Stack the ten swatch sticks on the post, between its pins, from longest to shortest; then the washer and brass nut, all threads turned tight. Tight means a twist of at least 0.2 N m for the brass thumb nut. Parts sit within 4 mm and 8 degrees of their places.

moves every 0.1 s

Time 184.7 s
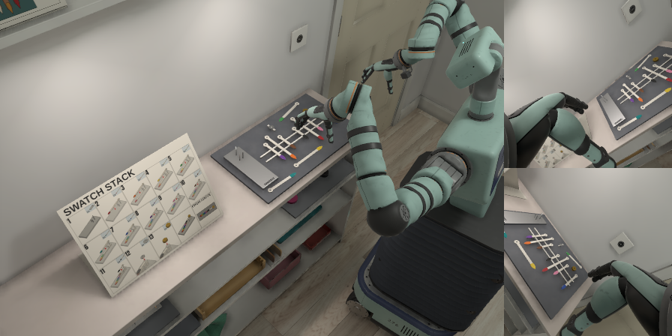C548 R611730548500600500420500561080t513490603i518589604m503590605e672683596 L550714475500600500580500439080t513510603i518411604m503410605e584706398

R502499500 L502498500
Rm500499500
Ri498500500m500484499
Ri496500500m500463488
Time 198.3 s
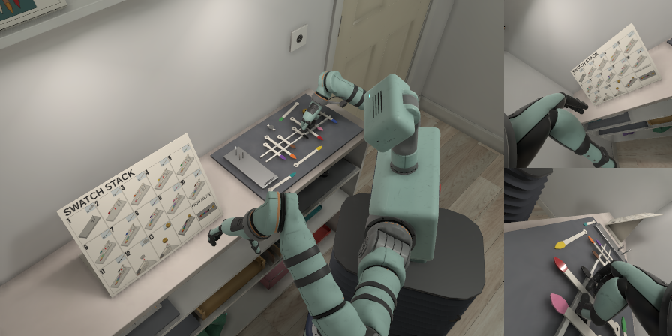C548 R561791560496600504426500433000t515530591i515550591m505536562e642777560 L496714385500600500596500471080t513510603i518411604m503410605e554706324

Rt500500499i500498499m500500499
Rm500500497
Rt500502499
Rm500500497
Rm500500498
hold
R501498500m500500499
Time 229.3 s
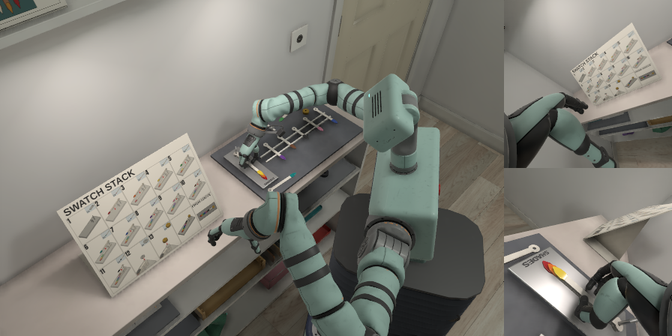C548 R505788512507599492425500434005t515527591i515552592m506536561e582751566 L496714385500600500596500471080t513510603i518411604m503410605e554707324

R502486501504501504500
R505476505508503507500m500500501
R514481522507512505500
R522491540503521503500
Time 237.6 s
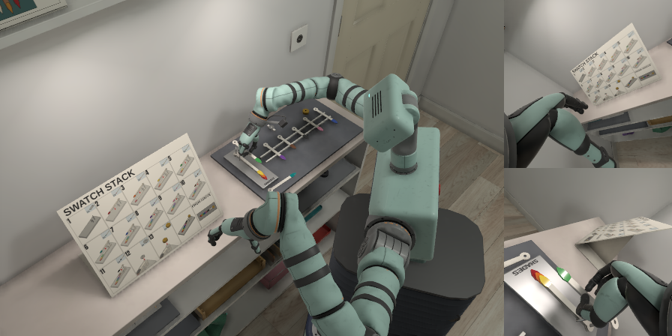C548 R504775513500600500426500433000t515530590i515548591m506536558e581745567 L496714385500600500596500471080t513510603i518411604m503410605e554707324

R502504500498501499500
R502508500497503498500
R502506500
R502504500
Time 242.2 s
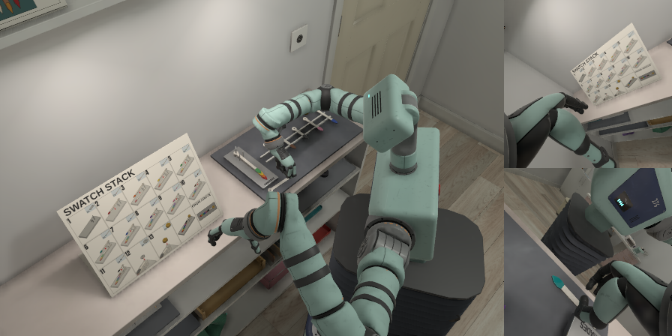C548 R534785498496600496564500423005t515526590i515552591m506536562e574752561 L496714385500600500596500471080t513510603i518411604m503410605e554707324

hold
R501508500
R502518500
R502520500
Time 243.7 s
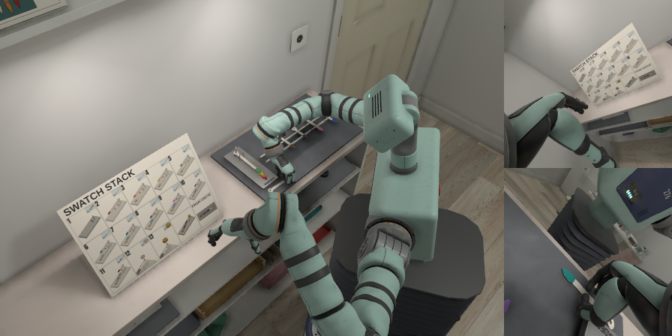C548 R534793497496600496564500423000t515529590i515548592m506536562e575758559 L496714384500600500596500471080t513510603i518411604m503410605e554707324

Rt500502499i500497499
Rm500500497
hold
Rm500500498
R501498501
R501489501
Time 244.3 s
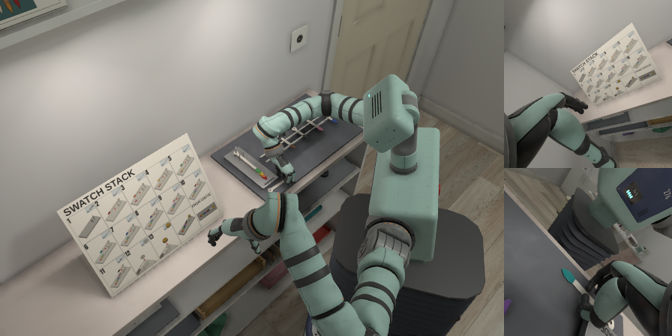C548 R534793497496600496564500423000t515529590i515548592m506536558e575758559 L496714385500600500596500471080t513510603i518411604m503410605e554707324

R501478500
R501467500500501500500
R500462501500503500500
R495467503500508500500
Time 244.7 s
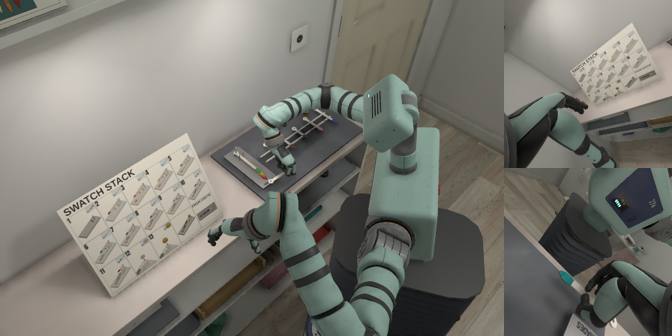C548 R534781498495600496562500422000t515529590i515548592m506536558e574749561 L496714385500600500596500471080t513510603i518411604m503410605e554707324

R491476505500514500500
R489486507500517499500
R488493507500518499500
R488497506500518500500
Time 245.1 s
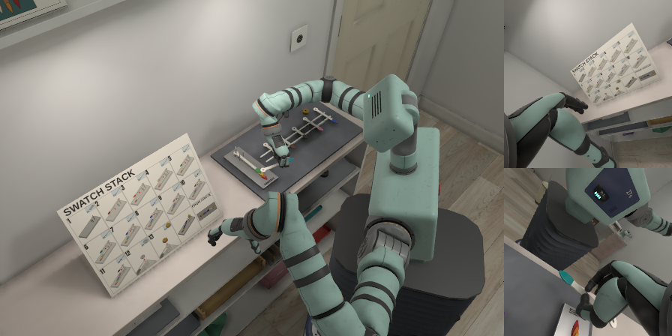C548 R529774500496600498542500409000t515529590i515548592m506536558e575745564 L496714385500600500596500471080t513510603i518411604m503410605e554707324

R489499507500518500500
R489499507500518500500
R488499506500518500500
R488500507500518499500e504505501
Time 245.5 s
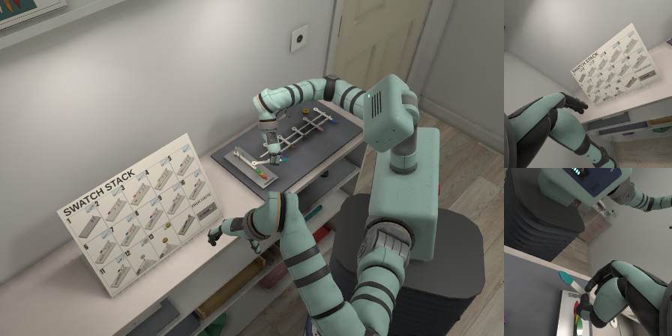C548 R523774503496600499515500401000t515529590i515548592m506536558e578745565 L496714385500600500596500471080t513510603i518411604m503410605e554707324

R489500507500518499500
R488499506500518500500
R488499506500518500500
R489499507500517500500
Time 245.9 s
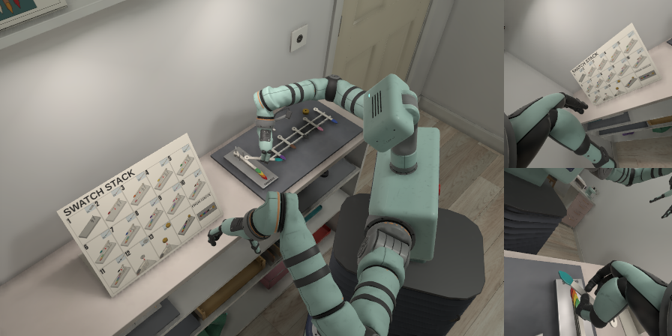C548 R518774506498600500487500401000t515529590i515548592m506536558e580746566 L496714385500600500596500471080t513510603i518411604m503410605e554707324

R489499507500517500500
R488499506500518500500
R488499506500518500500
R488499507500518500500
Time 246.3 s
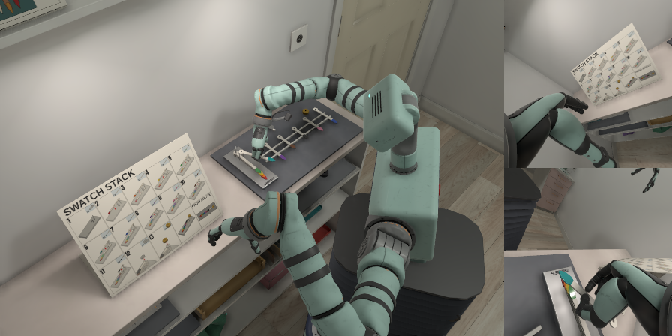C548 R512775509499600501461500408000t515529590i515548592m506536558e581745567 L496714385500600500596500471080t513510603i518411604m503410605e554707324

R489499507500518500500
R489499506499518500500
R488498506499518500500
R488498506500518500500
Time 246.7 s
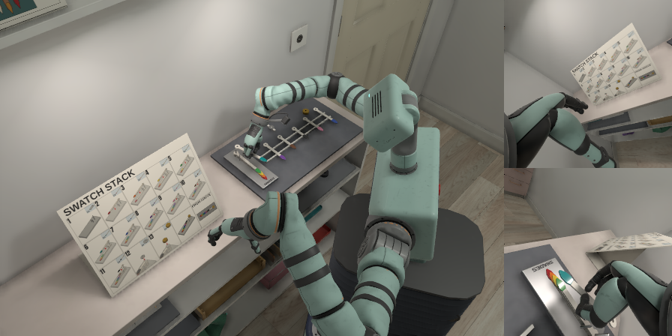C548 R506775512500600500437500422000t515529590i515548592m506536558e581744568 L496714385500600500596500471080t513510603i518411604m503410605e554707324

R490499506500516500500
R494499504500510500500
hold
hold
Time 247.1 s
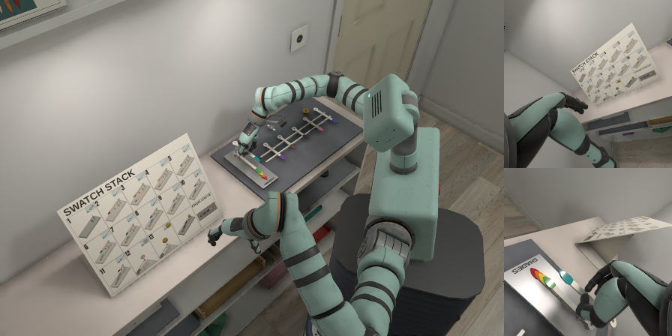C548 R503775514500600500426500433000t515529590i515548592m506536558e581743568 L496714385500600500596500471080t513510603i518411604m503410605e554707324

R502498500500500501500
hold
R501499500
hold
hold
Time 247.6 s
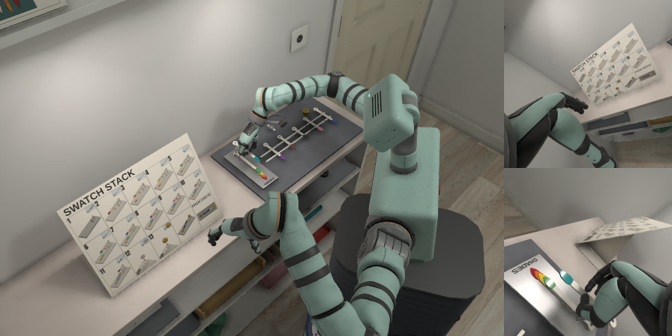C548 R503775514500600500426500433000t515529590i515548592m506536558e581743568 L496714385500600500596500471080t513510603i518411604m503410605e554707324

R501503500499502499500
R501507500498504498500
R501506500
R501504500
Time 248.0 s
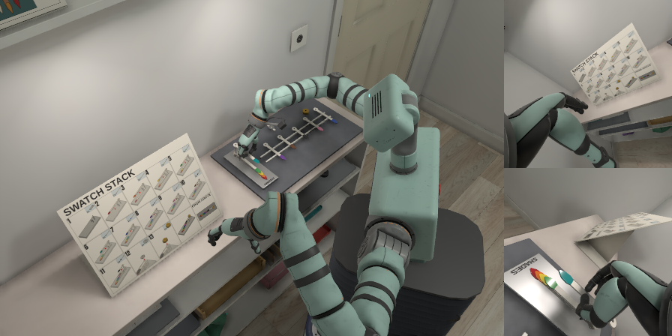C548 R503777513502600498423500436000t515529590i515548592m506536558e581744568 L496714385500600500596500471080t513510603i518411604m503410605e554707324

R501503500
R501504500
R501504500
R501503500
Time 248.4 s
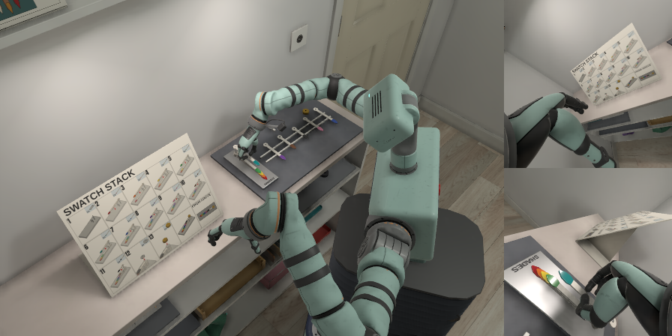C548 R503780513502600498424500436000t515529590i515548592m506536558e581746567 L496714385500600500596500471080t513510603i518411604m503410605e554707324

R501501500
hold
hold
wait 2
R501505500
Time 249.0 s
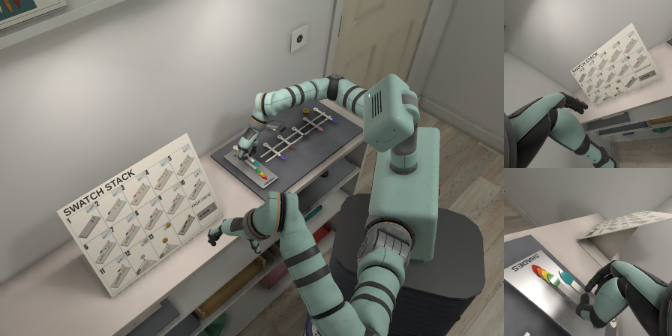C548 R503780513502600498424500436000t515529590i515548592m506536558e582746567 L496714385500600500596500471080t513510603i518411604m503410605e554707324

R502512500
R502513501
R501511501t500501499i500499499
R501506500t500501500i500499500
